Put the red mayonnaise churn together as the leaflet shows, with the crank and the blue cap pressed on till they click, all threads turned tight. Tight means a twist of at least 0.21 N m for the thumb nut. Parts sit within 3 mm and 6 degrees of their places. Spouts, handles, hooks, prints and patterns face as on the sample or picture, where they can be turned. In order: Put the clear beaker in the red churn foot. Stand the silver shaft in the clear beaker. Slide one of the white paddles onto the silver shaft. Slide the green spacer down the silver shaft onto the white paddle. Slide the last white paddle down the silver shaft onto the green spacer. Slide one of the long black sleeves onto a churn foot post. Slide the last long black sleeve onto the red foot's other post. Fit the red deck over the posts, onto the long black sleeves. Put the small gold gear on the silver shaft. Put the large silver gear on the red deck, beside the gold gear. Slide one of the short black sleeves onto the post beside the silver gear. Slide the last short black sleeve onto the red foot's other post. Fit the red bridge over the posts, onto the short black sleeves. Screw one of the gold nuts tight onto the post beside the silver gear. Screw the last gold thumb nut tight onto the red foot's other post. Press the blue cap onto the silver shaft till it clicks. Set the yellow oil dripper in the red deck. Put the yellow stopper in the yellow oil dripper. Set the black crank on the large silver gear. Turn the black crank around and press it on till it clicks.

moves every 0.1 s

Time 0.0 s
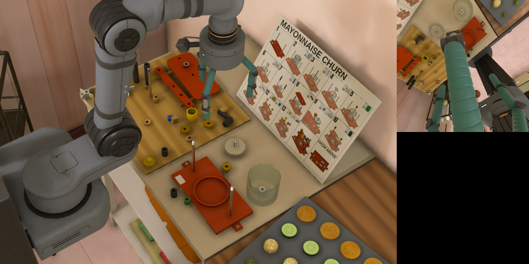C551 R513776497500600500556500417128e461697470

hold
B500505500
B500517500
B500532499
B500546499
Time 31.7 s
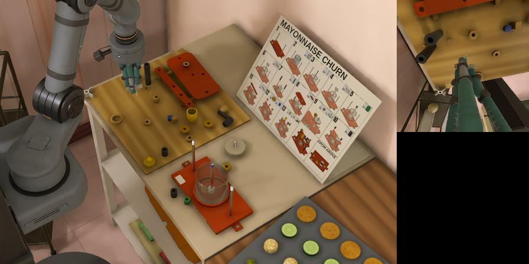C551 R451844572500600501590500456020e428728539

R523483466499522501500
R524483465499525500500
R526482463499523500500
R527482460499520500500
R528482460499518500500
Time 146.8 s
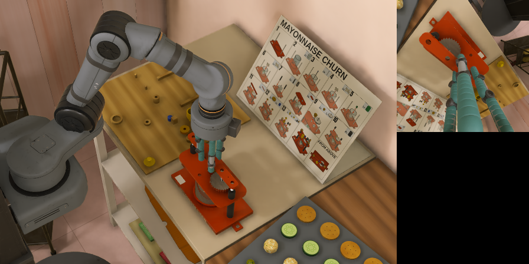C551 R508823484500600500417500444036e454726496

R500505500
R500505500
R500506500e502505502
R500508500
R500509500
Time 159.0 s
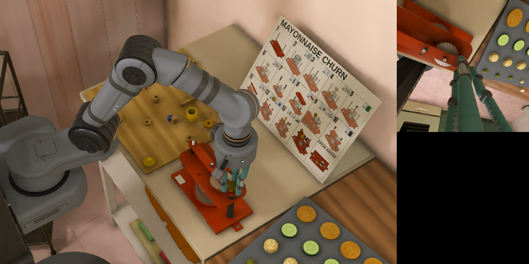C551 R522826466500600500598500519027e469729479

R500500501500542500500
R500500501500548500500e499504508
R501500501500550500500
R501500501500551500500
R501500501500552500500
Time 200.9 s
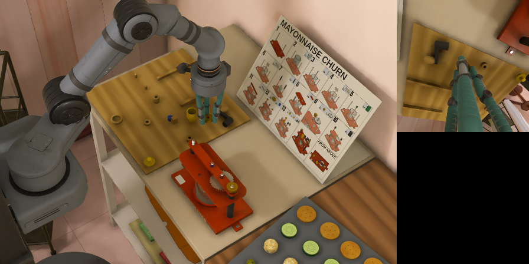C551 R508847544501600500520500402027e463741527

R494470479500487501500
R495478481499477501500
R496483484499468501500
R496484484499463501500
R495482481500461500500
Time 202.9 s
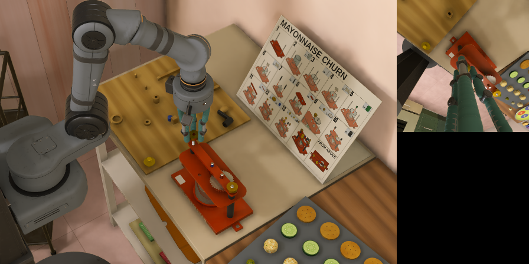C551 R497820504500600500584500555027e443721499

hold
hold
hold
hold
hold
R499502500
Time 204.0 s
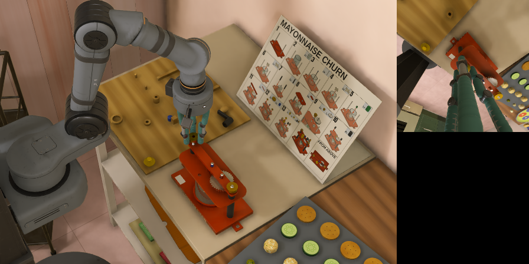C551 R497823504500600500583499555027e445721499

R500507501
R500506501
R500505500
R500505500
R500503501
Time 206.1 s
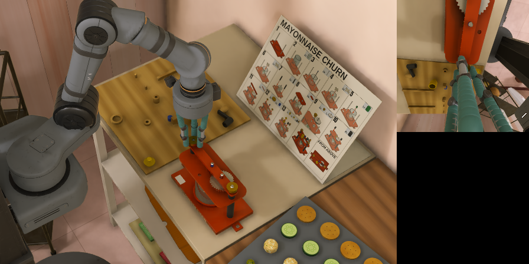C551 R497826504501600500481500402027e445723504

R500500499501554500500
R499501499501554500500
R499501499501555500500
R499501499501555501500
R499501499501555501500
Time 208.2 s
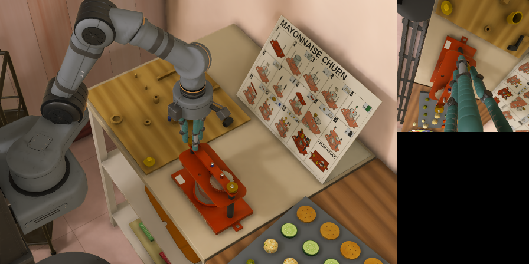C551 R497826504500600500478500597032e444726507

hold
hold
hold
R501499500500485500500
R500499500500468499500
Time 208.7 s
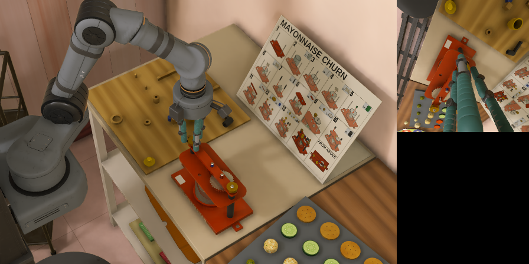C551 R497826504500600500469500595035e444726507

R500500500500457499500e499502501
R500500499500451500500
R500500500499448500500
R501500500500447500500
R500500500500447500500
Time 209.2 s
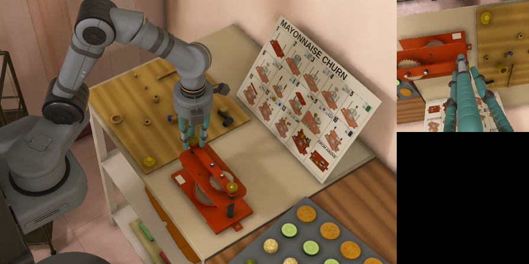C551 R497826504500600500403500526035e444726507

R500500499500448500500
R500500500500448500500
R500500500500447500500
R501500500500447500500
R500500500500448500500
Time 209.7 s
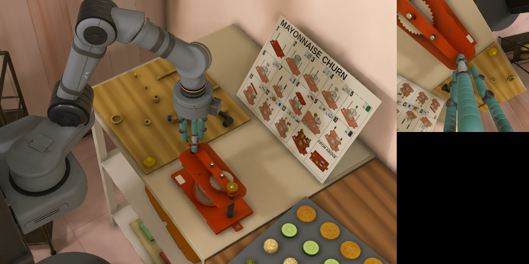C551 R497826504500600500425500434035e445725506

R500500500500447500500
R500500500500448500500
R500500500500448500500
R501500500500448500500
R500500500500447500500
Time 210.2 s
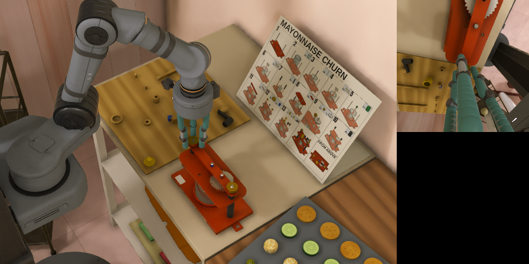C551 R497826504501600499513499401035e445723504

R500500500500447500500
R500500500500447500500
R500500500500448500500
R500501500500448500500
R500500500500447500500
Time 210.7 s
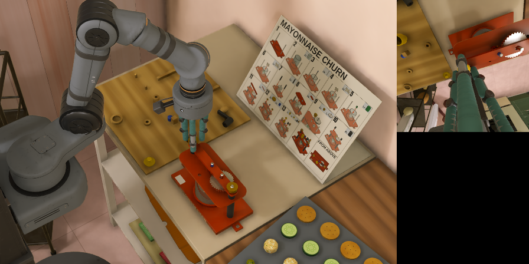C551 R497826504501600500590499456035e445722502

R500500500500448501500e502500498
R500500500500448501500
R500500501500448500500
R500500500500448500500
R500500500500454500500
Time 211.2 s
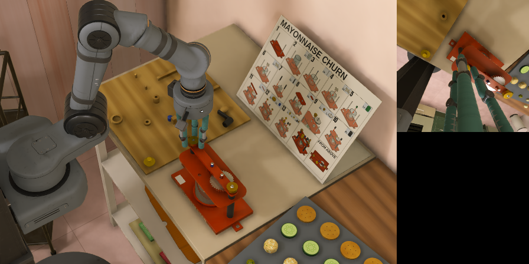C551 R497826504500600500587500549035e446722500

R500500500500462500500
R500500500500478500500
hold
R500500500500499500500
hold
R500500500500500500484
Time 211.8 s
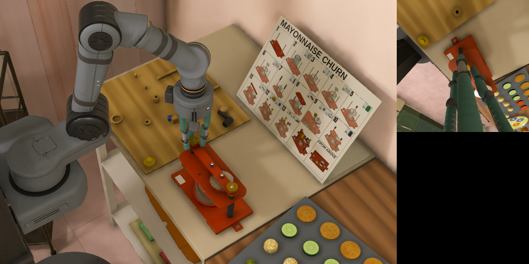C551 R497826504500600500571500571035e447722498

hold
hold
hold
hold
hold
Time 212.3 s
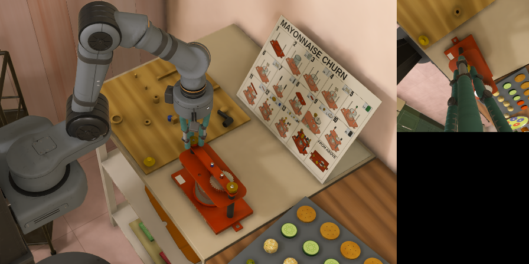C551 R497826504500600500571500571027e447722498

hold
hold
R501500501500516500500
R501500501500533500500
R501500500500545500500
R501500500500551500500
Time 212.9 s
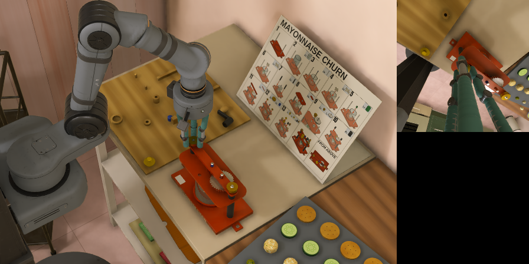C551 R497826504500600500593500537027e446722500

R501500500500554500500
R501500500500554500500
R501500500500555500500
R501500500500554500500
R500500500500554500500
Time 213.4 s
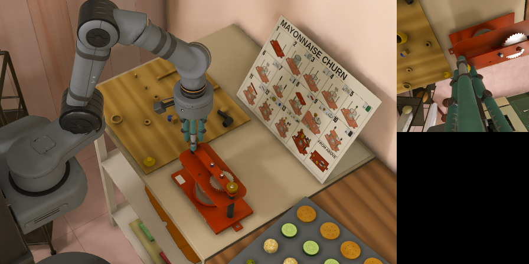C551 R497826504500600500581500441027e446723502

R500500500500554500500
R500500500500554500500
R500500500500555500500
R500500500500555500500
R500500500500554500500
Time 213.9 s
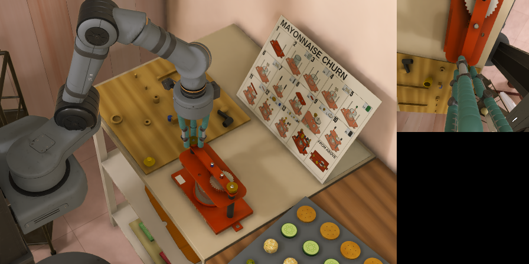C551 R497826504500600500493500400027e445724504

R500500500500554500500
R499500500500554500500
R499500500500554500500
R499500500500554500500
R499500500500554500500
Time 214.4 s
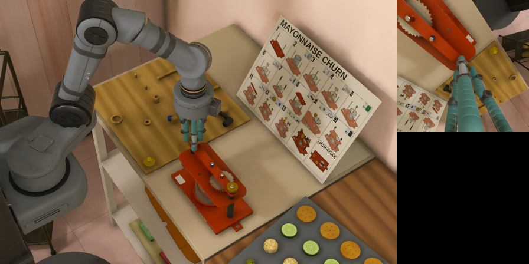C551 R497827504500600499412500453027e445724506

R499500500500554500500
R499500500500555500500
R499500501500554500500
R499500501500555500500
R500500501500554500500
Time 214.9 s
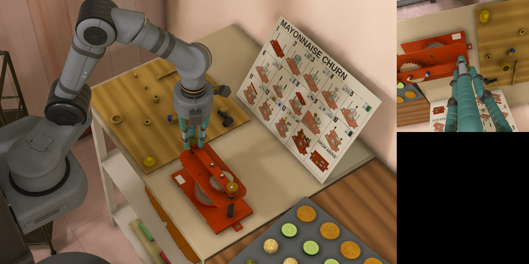C551 R497827504500600499414500550027e444725507

R500500501500554500500
R500500501500553500500
R500500501500547500500
R500500501500539500500
R500500501500523500500
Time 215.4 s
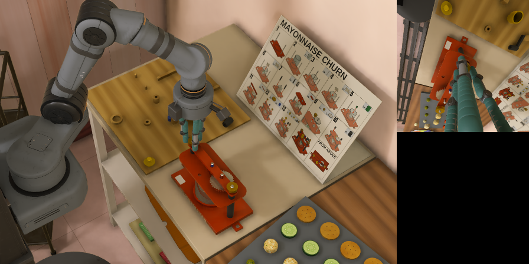C551 R497827504500600500485500599027e444726507

R500500501500508500500
hold
hold
R500500501500500500510
R500500501500500500508
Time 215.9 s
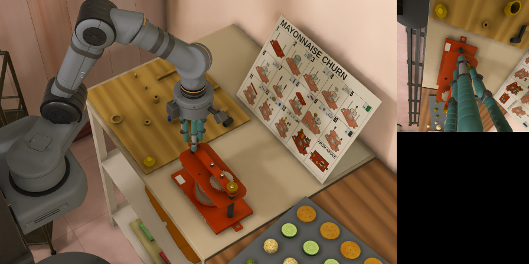C551 R497827504500600500493500600030e444726507

hold
hold
hold
hold
R500500500500484500500
R500500500500467500500
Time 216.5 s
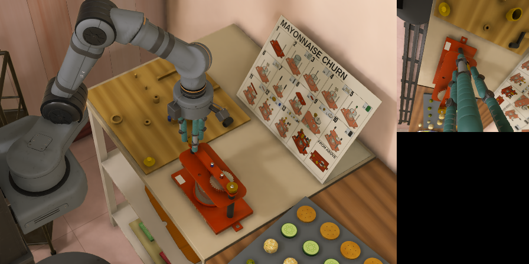C551 R497827504500600500476500597035e444726507

R500500500500456500500e499501501
R500500499500450500500
R500500500500446500500
R501500499500446500500
R500500500500446500500
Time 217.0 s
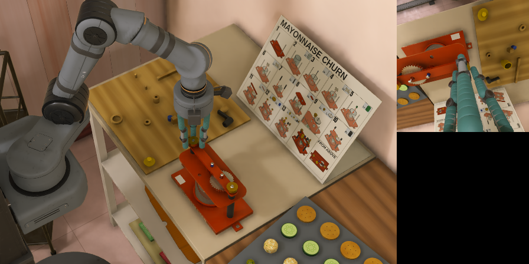C551 R497827504500600499407500537035e444726507

R499500500500446500500
R500500500500446500500
R500500500500445500500
R501500500500446500500
R500500500500446501500
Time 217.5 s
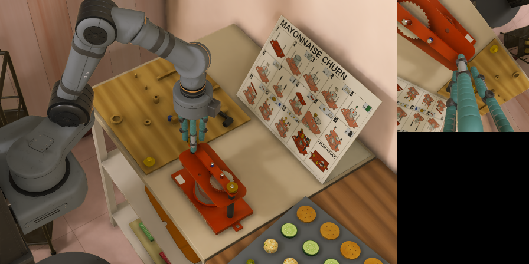C551 R497827504500600499419500441035e444725506

R500500499500446501500
R500500499500446500500
R500500500501446500500
R500500501500446500500
R500500500500446500500
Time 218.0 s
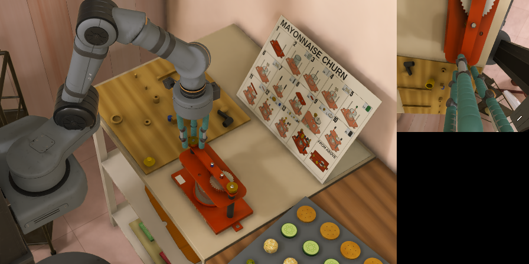C551 R497827504501600499507499400035e445723504

R500500500500446501500
R500500500500446501500
R501500500500446500500e501500499
R500500500500446500500
R499500501500446500500
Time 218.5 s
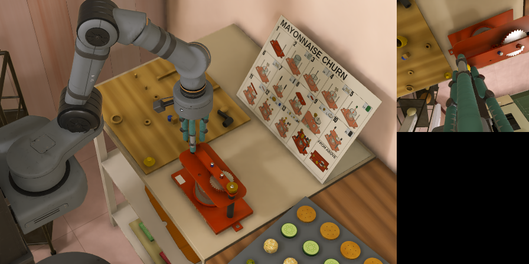C551 R497827504500600499588499453035e446723503

R500500500500446500500
R501500500500446500500
R500500500500446501500
R500500500500447500500
R500500500500453500500
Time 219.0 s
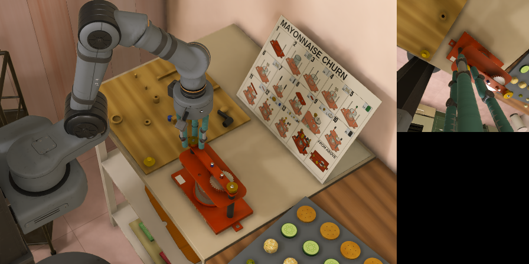C551 R497827504501600500588500548035e446722500

R499500500500461500500
R500500500500477500500
hold
R500500500500499500500
hold
hold
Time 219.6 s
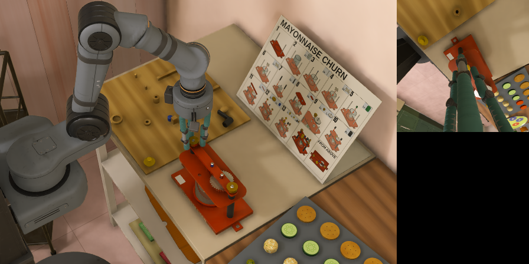C551 R497827504501600500570500571035e447722498

R500500500500500500484
hold
hold
hold
hold
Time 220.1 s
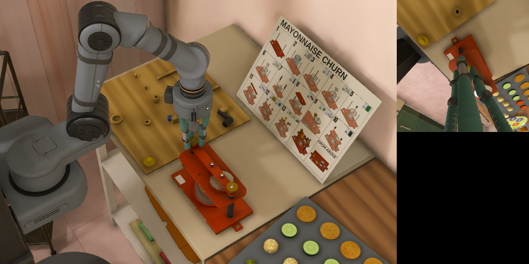C551 R497827504500600500570500571028e447722498

hold
hold
hold
R501500500500516500500
R501500500500533500500
R501500500500544500500
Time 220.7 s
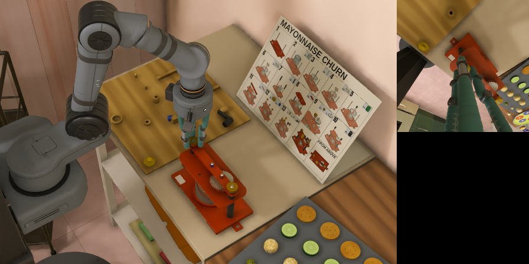C551 R497827504500600500585500553027e446722499

R501500500500551500500
R501500500500554500500
R500500500500554500500
R500500500500554500500
R500500500500555500500e498503508
